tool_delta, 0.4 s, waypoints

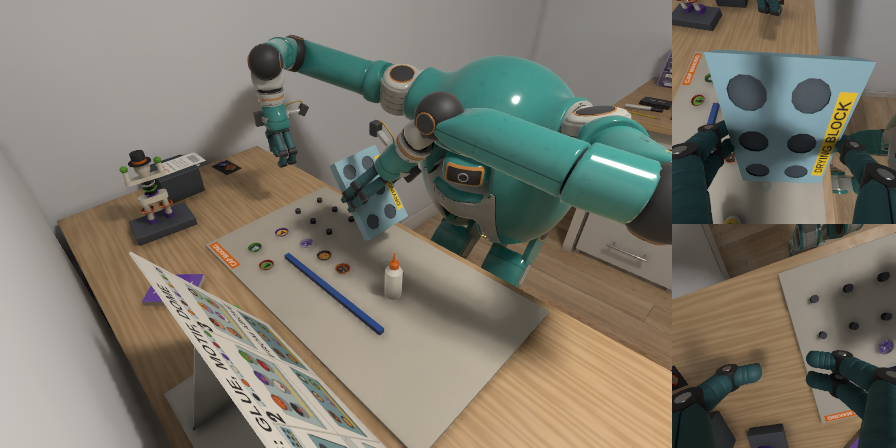R -158 439 876, 1 100 1, 45 0 -89, 42, tips 0 -30 130, 12 29 130, -12 29 131. L 52 412 675, -39 80 45, 75 -1 66, 106, tips 0 62 146, 12 -61 147, -12 -61 147. Base. Camera 557, -3 59 81, 100 5 0

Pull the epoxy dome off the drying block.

R500500500500500500501t500500500i500500500m500500500 L467499462500446500485t500471501i500523501m500524501 B500500500
